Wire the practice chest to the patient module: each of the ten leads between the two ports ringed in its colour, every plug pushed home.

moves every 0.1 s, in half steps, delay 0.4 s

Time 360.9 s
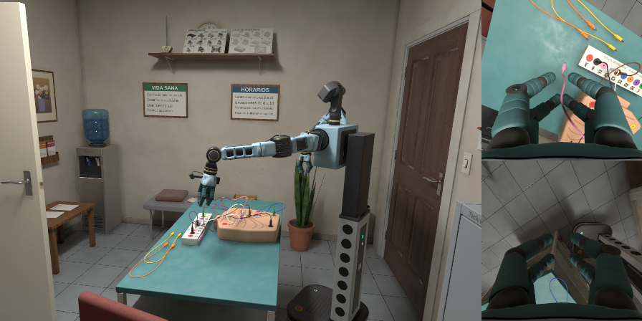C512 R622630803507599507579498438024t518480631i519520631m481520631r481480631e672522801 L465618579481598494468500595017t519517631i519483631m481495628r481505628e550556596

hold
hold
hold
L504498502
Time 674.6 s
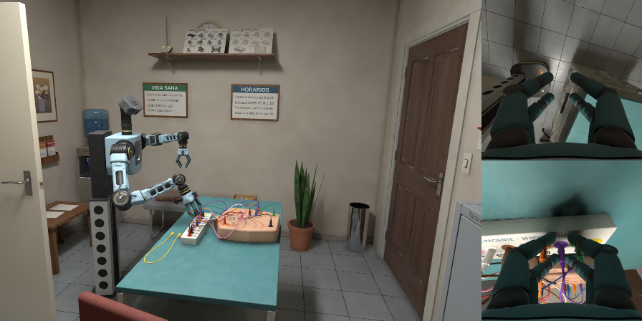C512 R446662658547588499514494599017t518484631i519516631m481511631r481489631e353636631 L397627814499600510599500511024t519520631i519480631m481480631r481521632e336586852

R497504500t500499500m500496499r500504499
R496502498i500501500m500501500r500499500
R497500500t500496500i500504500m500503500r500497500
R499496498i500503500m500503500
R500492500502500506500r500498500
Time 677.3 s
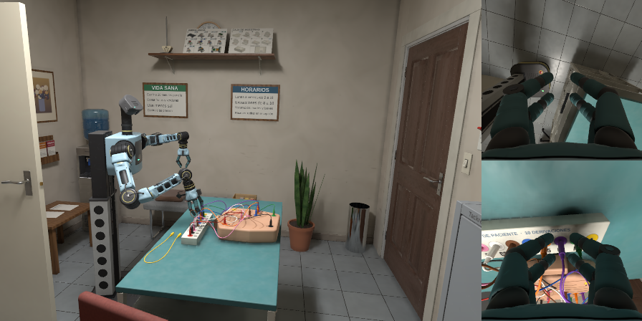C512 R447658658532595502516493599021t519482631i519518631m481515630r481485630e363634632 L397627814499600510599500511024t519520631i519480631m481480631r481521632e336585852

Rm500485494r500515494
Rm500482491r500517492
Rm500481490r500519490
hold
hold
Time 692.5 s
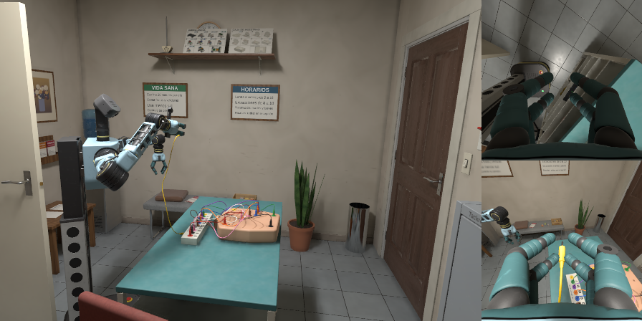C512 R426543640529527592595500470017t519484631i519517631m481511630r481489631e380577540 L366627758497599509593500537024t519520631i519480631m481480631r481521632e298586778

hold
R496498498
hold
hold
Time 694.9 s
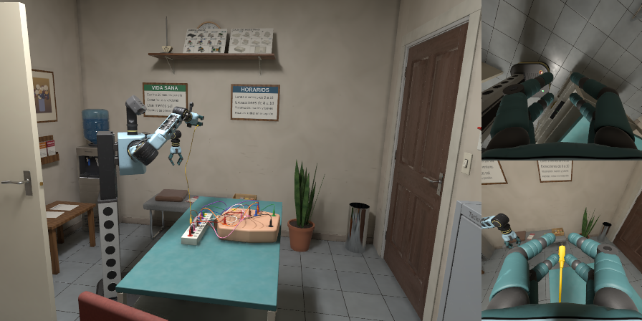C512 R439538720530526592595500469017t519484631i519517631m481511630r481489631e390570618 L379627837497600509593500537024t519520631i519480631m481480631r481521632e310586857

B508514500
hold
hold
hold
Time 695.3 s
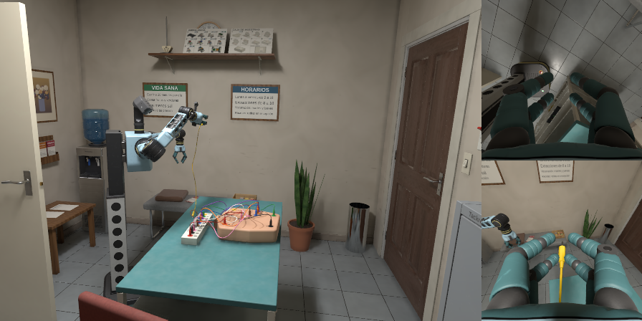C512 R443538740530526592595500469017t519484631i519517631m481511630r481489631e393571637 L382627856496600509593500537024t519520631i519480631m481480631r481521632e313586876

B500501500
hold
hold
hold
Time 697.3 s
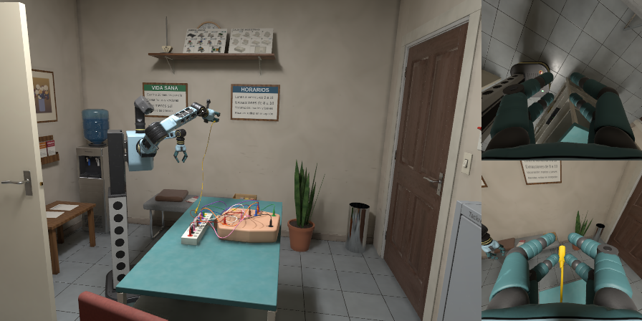C512 R461534749538527589592500461017t519484631i519517631m481511630r481489631e394548649 L383627859497599509593500537024t519520631i519480631m481480631r481521632e314586880

R591476532502518499500e551484572
R584478529502516499500e547492570
R572480523503514498500e542500563
R562482519503512498500e539506556
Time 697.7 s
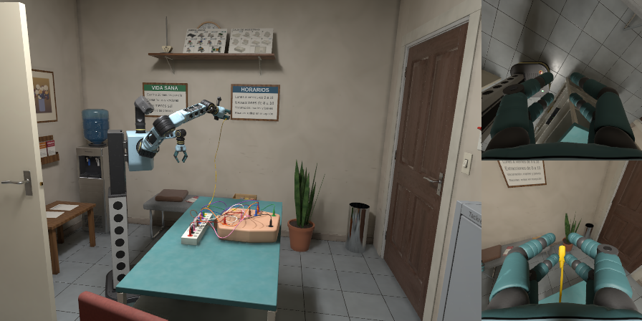C512 R481530757549527583586500449017t519484631i519517631m481511630r481489631e402540661 L383627860497599509593500537024t519520631i519480631m481480631r481521632e314586880

R547486513e532508546
R536490508502506499500e525506536
R520494503e514504522
Re508502511
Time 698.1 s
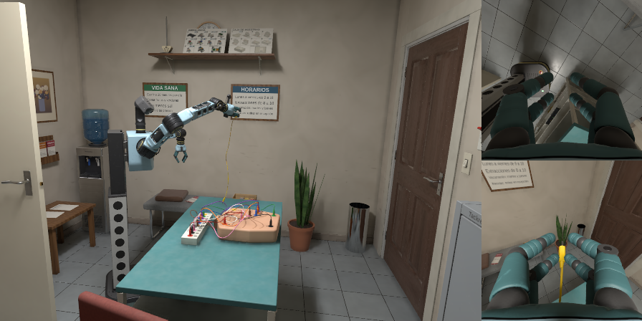C512 R497526762556527578581500441017t519484631i519517631m481511630r481489631e411538673 L383627860497600509593500537024t519520631i519480631m481480631r481521632e314586880

hold
hold
hold
hold
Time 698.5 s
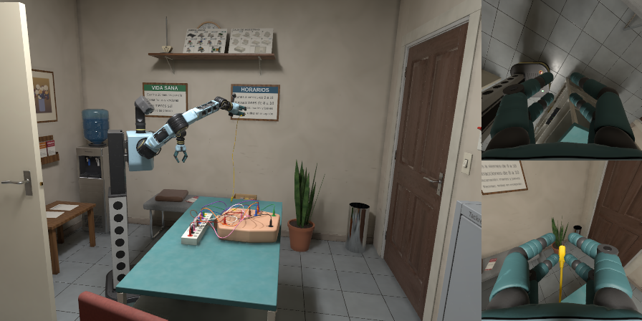C512 R504524765559526576579500439017t519484631i519517631m481511630r481489631e415539680 L383627860497600509593500537024t519520631i519480631m481480631r481521632e314586880

hold
R498498497
hold
hold
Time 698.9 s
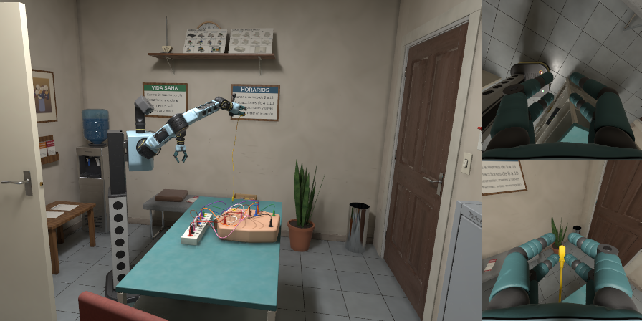C512 R505524765560526576578500438017t519484631i519517631m481511630r481489631e415539680 L383627860497600509593500537024t519520631i519480631m481480631r481521632e314586880

hold
hold
hold
hold
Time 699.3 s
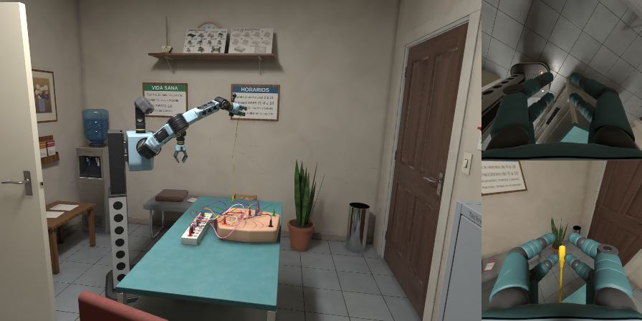C512 R505524765560526576578500438017t519484631i519517631m481511630r481489631e415539680 L383627860497600509593500537024t519520631i519480631m481480631r481521632e314586880

R488512491
R480526480
R469546461496500498500
R458560444490500497500
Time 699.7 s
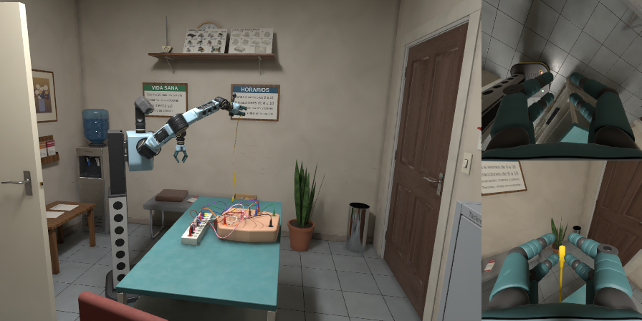C512 R505524764560526576578500438017t519484631i519517631m481511630r481489631e415539680 L383627860497600509593500537024t519520631i519480631m481480631r481521632e314586880

R449570421478502497500
R441576401464502495500
R440576385450500493500
R440576380442498493500
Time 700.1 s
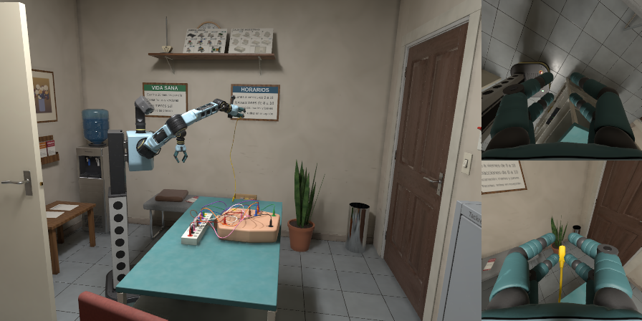C512 R503528762560526576578500438017t519484631i519517631m481511630r481489631e413541674 L383627860497600509593500537024t519520631i519480631m481480631r481521632e314586880

R444576377436496495500
R445582379432494496500
R445590386429492498500
R447600395427488499500
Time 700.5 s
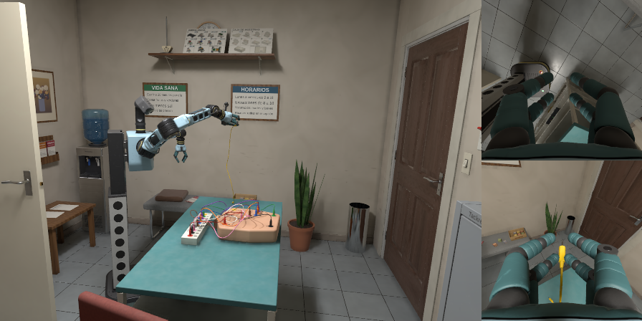C512 R493541746562536569577485438017t519484631i519517631m481511630r481489631e405546659 L383627860497600509593500537024t519520631i519480631m481480631r481521632e314586880

R447610405425486503500
R450618413425484506500
R451622417427480509500
R453624417428478514500
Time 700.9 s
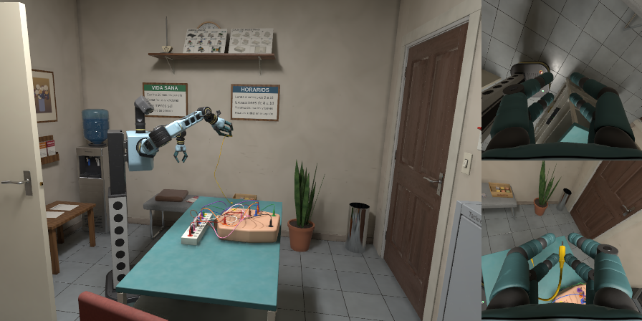C512 R485554727563555555578463449017t519484631i519517631m481511630r481489631e398556647 L383627859497600509593500537024t519520631i519480631m481480631r481521632e314586880

R452624419430478517500
R452626419433478520500e494586495
R450628423437476522500e485582496
R448630427439476525500e480574500
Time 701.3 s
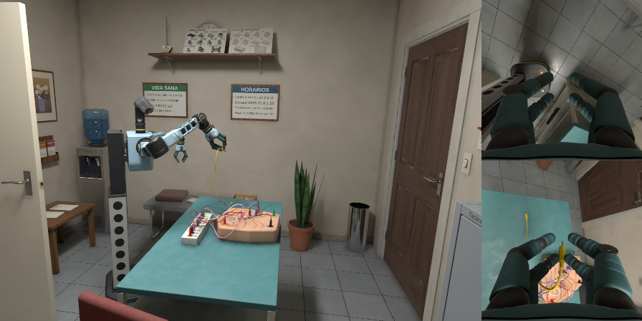C512 R475577708558577529582446481017t519484631i519517631m481511630r481489631e396569642 L383627860497600509593500537024t519520631i519480631m481480631r481521632e314586880

R445634433440476527500e472566499
R446636441446478528500e466558498
R446638448452478529500e466538498
R448640454456480528500
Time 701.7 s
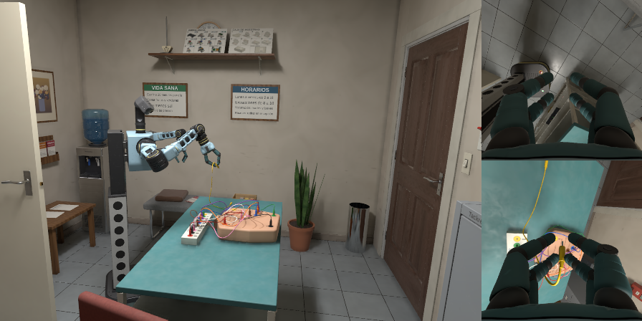C512 R467600694547588503587453514017t519484631i519517631m481511630r481489631e395587641 L383627859497600509593500537024t519520631i519480631m481480631r481521632e314586880

R454632462462482526500
R464622472470486523500
R477604482480490517500
R487586490488494511500
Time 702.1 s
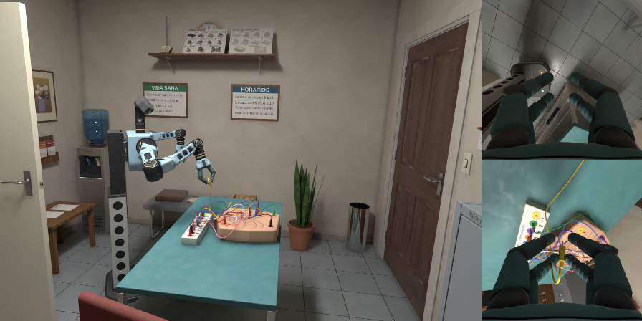C512 R458624683534592480589476539017t519484631i519517631m481511630r481489631e389598641 L383627859497600509593500537024t519520631i519480631m481480631r481521632e314586880

R494564495
R495544496
R496524498
hold
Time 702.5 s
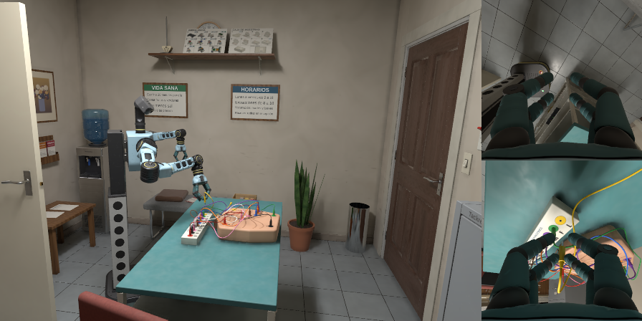C512 R451644677525590465587495549017t519484631i519517631m481511630r481489631e386599640 L383626859497600509593500537024t519520631i519480631m481480631r481521632e314586880

R498502501
hold
hold
hold
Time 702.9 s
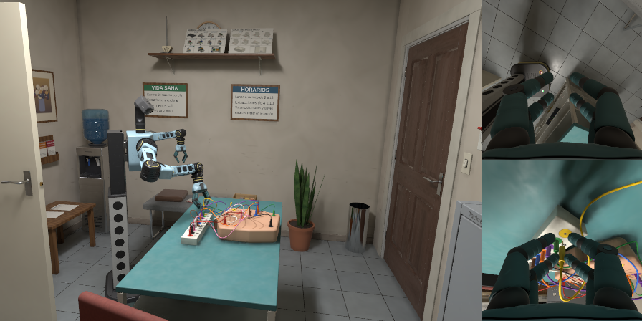C512 R450656676522590462586500551017t519484631i519517631m481511630r481489631e387598640 L383627859497600509593500537024t519520631i519480631m481480631r481521632e314586880

hold
hold
hold
hold
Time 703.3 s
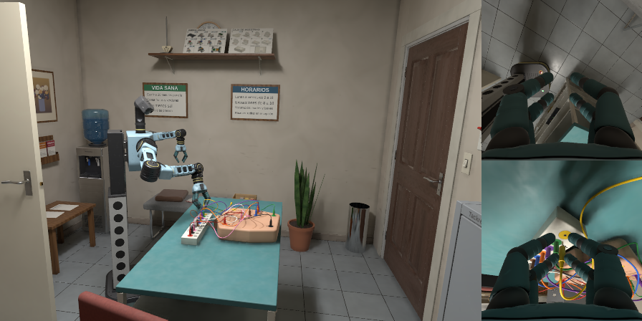C512 R450657676522590462586500551017t519484631i519517631m481511630r481489631e387598640 L383627860497600509593500537024t519520631i519480631m481480631r481521632e314586880

hold
hold
R499504508
R502508516500498503500
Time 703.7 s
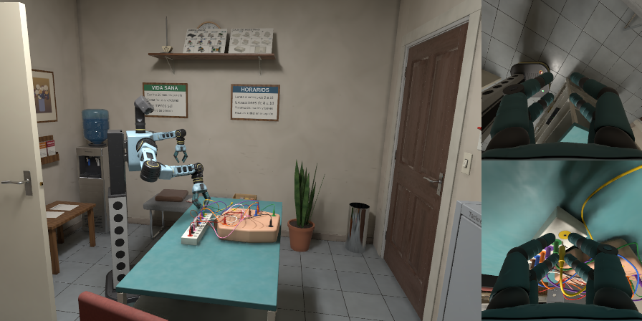C512 R450657676522590463586500551017t519484631i519517631m481511630r481489631e387598640 L383627859497600509593500537024t519520631i519480631m481480631r481521632e314586880

R504508515499498506500
R503506508496500505500e535464507
R502506499496502505500e525470504
R499508496e518480504
R498508497e504502502
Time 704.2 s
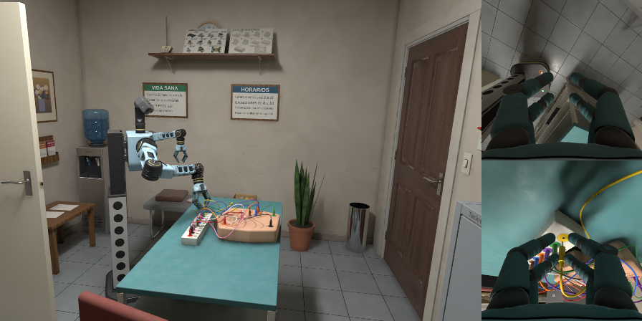C512 R451658678522590462586501552017t519484631i519517631m481511630r481489631e389597641 L383626859497599509593500537024t519520631i519480631m481480631r481521632e314586880

R499508498e501506502
R499506498e498510501
R499506498e498508501
R497504500
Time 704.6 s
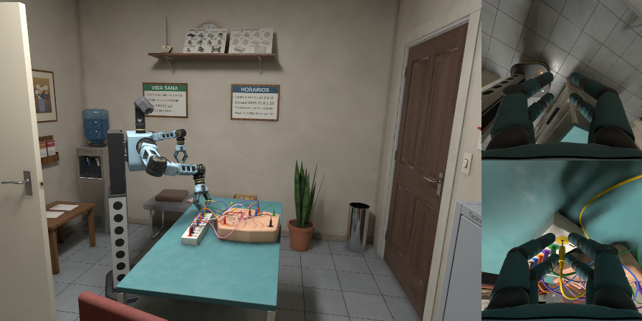C512 R451659678519590460586505551017t519484631i519517631m481511630r481489631e394592642 L383627860497600509593500537024t519520631i519480631m481480631r481521632e314586880

R497502500
hold
hold
R497504500
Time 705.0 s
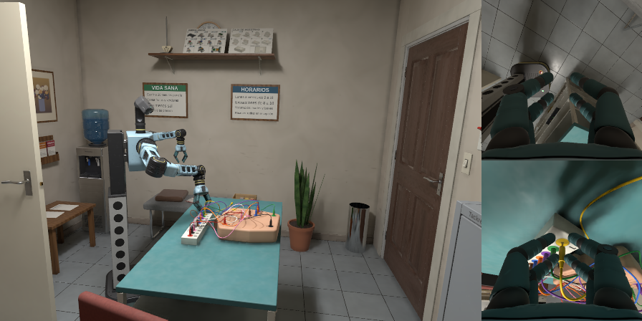C512 R451660678519590461586505551017t519484631i519517631m481511630r481489631e394593642 L383627859497600509593500537024t519520631i519480631m481480631r481521632e314586880

R497506500
R498508497
R498510497
R498512497
R498510497
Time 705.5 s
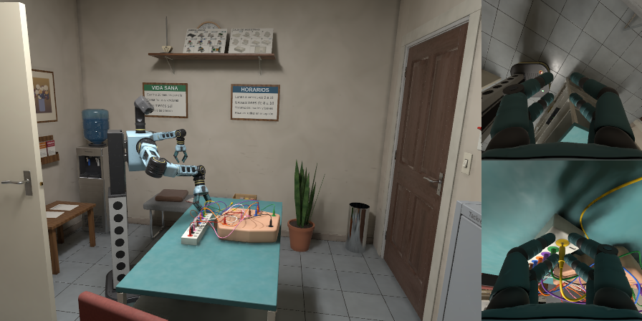C512 R451661678519590460586504551017t519484631i519517631m481511630r481489631e394593642 L383627860497600509593500537024t519520631i519480631m481480631r481521632e314586880

hold
hold
hold
R499504498m500494497r500507497
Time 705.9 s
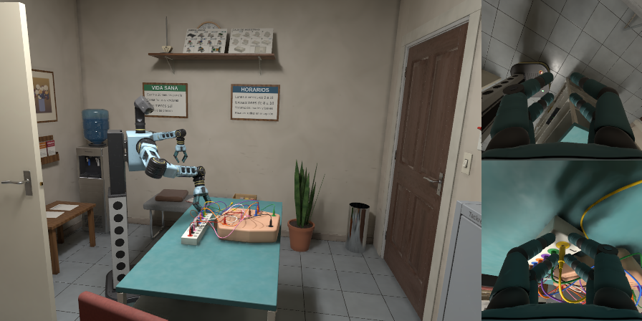C512 R451662678519590460586504551017t519484631i519517631m481511630r481488631e394594642 L383627860497600509593500537024t519520631i519480631m481480631r481521632e314586880

R497502500500500500500m500500501r500501500
R497500500t500498500i500502500m500502500r500498500
R498496497t500497500i500503500m500504500r500496500
R498492494505500504500e498480494
R498486497512500506500m500502500e498472494
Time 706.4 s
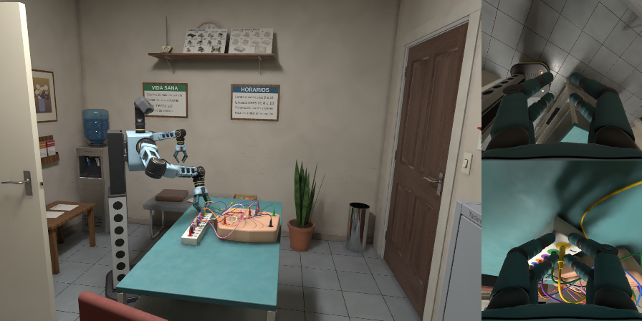C512 R451662678519590460586504551017t519484631i519517631m481510630r481488631e394594642 L383627860497600509593500537024t519520631i519480631m481480631r481521632e314586880

R499482498516500508500m500503500r500497500
R499482498516500508500m500504501r500496500e488492494
R499482496514500509500m500504501
R500484493514500509500m500503501
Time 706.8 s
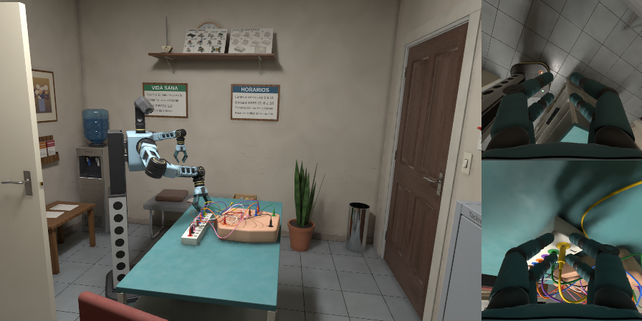C512 R451662678519590460586504551021t519482631i519519631m481513630r481486631e394593642 L383627860497600509593500537024t519520631i519480631m481480631r481521632e314586880

hold
R498494497m500502500
hold
Rm500501500
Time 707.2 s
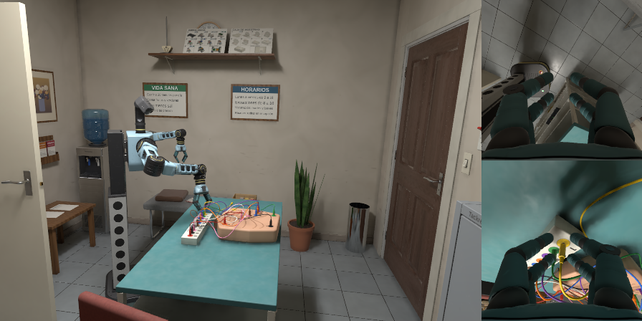C512 R451659678514594469586504552023t519481631i519520631m481517630r481481631e391591640 L383626860497600509593500537024t519520631i519480631m481480631r481521632e314586880

hold
hold
hold
hold
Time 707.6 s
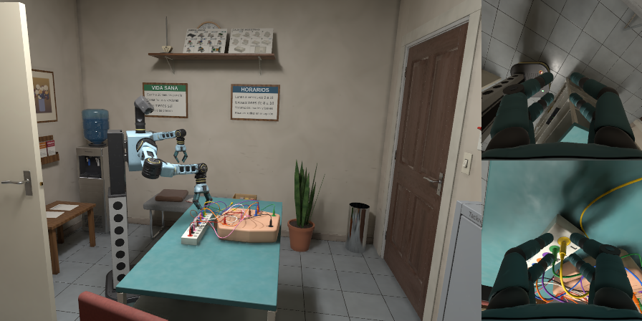C512 R451658677511596474585504552023t519481631i519520631m481519631r481480631e389594640 L383627859497600509593500537024t519520631i519480631m481480631r481521632e314586880

R498500501
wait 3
Rt500503500i500497500m500492500r500507500
R497498500m500486498r500515497
Rm500486497r500515497
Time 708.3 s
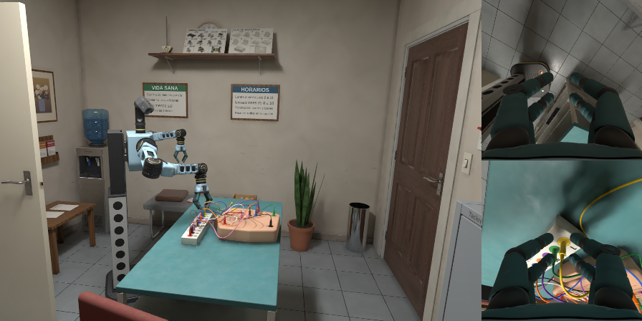C512 R451658677511596473585504552023t519481631i519520631m481520631r481480631e390594640 L383627859497600509593500537024t519520631i519480631m481480631r481521632e314586880

Rm500489497r500512497
Rm500491497r500509497
Rm500485494r500514494
Rm500484493r500517492
Rm500483492r500518491
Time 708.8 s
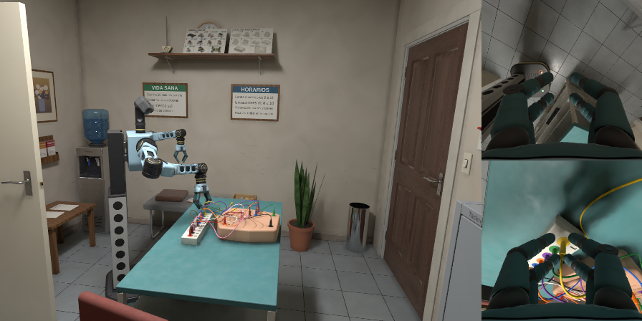C512 R451658677511596473585504552018t519483631i519517631m481510630r481490630e389594640 L383627859497600509593500537024t519520631i519480631m481480631r481521632e314586880

Rm500482491r500519490
Rm500481490
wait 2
R499498498
R500500497
R500506497
R500512497
R499516498
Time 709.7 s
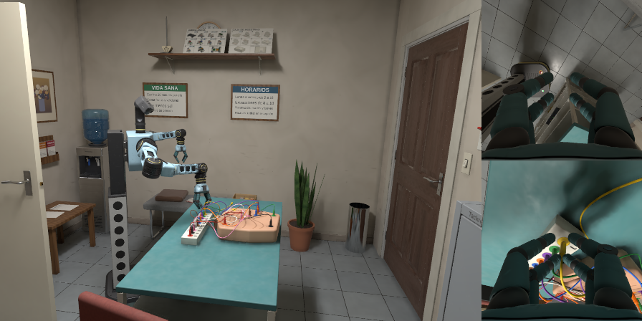C512 R451658677511596473585504552017t519484631i519517631m481509630r481492630e389594640 L383627860497600509593500537024t519520631i519480631m481480631r481521632e314586880

R498522497
R499526496
R500526493
Rm500493497r500507497
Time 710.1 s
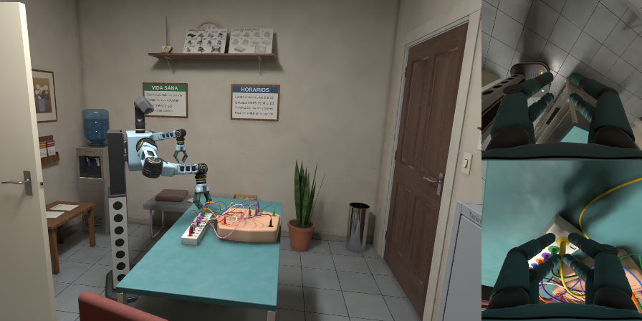C512 R451658677512596473585504552017t519484631i519517631m481509630r481492630e390593640 L383627860497600509593500537024t519520631i519480631m481480631r481521632e314586880

Rm500489496r500512495
R498518494m500485494r500516493
hold
Rr500517492
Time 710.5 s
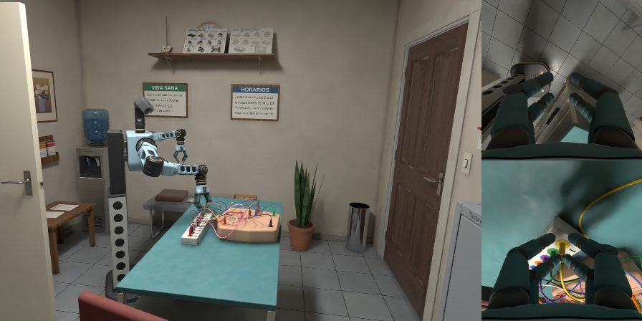C512 R451660677512595472585504552017t519484631i519517631m481508629r481492630e391592640 L382627860497600509593500537024t519520631i519480631m481480631r481521632e314586880

hold
hold
Re493516500
Re484538502
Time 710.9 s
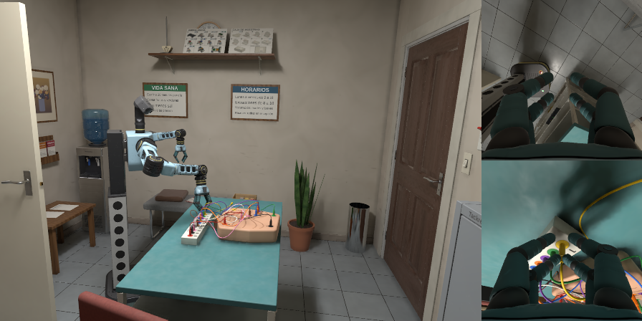C512 R451661677513595472585504552017t519484631i519517631m481508629r481492630e391592640 L382627860497600509593500537024t519520631i519480631m481480631r481521632e314586880

R498516494e478560507
Re474574512
R498512497t500497500i500503500m500514502r500487502e478566514
R499504498501500502500m500516502r500484502
R499500498500500500500m500517502r500482502
Rm500510501r500490501
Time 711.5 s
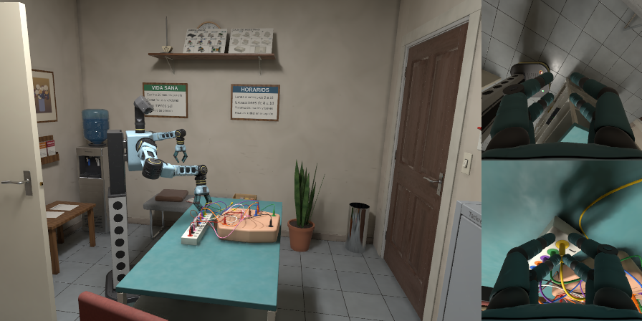C512 R451661677513595472585504552017t519484631i519517631m481508629r481492630e389597641 L382627860497600509593500537024t519520631i519480631m481480631r481521632e314586880

R494484505m500501500r500499500
R490472510m500497500r500504500
R488450514502502499500m500496500
R486430518504502499500
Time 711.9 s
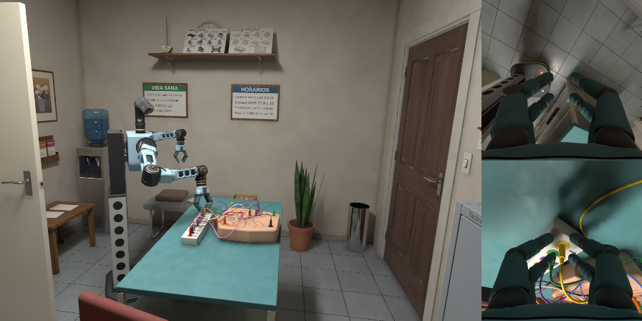C512 R452661677512595472585504552022t519481631i519519631m481521631r481480631e387605642 L383627859496600509593500537024t519520631i519480631m481480631r481521632e314586880

R504416522513506498500e515468494
R536410531526512495500e532454496
R567420547540518493500
R587440567548524491500
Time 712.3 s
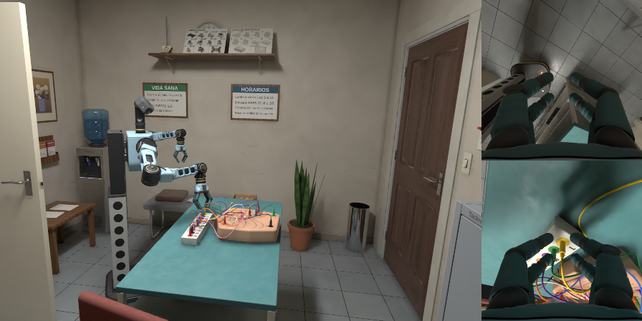C512 R451657679513595473586503552023t519481631i519520631m481521631r481479631e387604642 L383626860497600509593500537024t519520631i519480631m481480631r481521632e314586880

R589460583557528493500e555482524
R584472599564530495500
R574480617569530499500
R566486628571530502500
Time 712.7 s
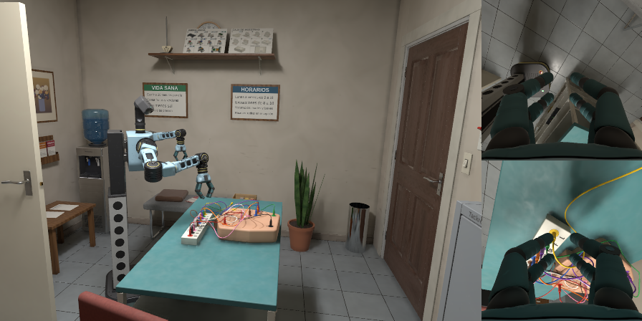C512 R455642685514598485589494546023t519481631i519520631m481520631r481480631e392598642 L383626859497600509593500537024t519520631i519480631m481480631r481521632e314586880

R561494632574532505500
R559504633574530509500e530586580
R557522627574528512500e521586584
R553550615572524516500
